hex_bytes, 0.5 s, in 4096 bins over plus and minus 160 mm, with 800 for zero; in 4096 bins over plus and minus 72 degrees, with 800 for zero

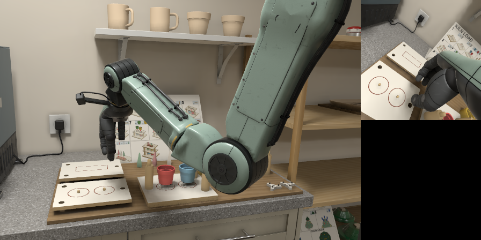R -196 274 827, 0 100 0, -33 0 94, 34, tips 20 29 149, 31 83 150, 8 83 150, -13 48 80. Base. Camera 426, 1 20 98, 100 -4 0

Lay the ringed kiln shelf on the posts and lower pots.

A817AABB97FE7FE82DB37800800800800800800800800800800800800800800800
